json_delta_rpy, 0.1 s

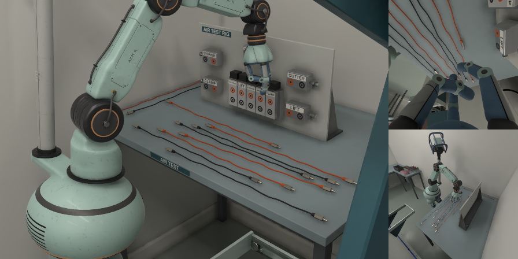R 503 -133 204, -8 -18 -98, 58 -81 10, 26, tips 0 29 102, 15 9 147, -15 9 147. Base. Camera -644 -1115 778, 59 68 -43, 74 -67 -4

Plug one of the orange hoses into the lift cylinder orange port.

{"arm": {"position": {"x": 1.0, "y": -4.3, "z": -7.4}, "rotation": {"roll": 0.5, "pitch": -0.2, "yaw": -4.2}, "grip": 0.18}}
